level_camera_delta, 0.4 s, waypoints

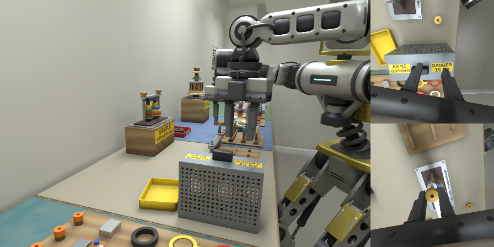R 125 176 812, 0 100 0, 93 0 -37, 23. L 123 136 520, 0 100 0, 83 0 -55, 38. Base. Camera 335, 0 22 98, 100 -2 0

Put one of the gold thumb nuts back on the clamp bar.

R501514500500500500477 L500500500 B500500500
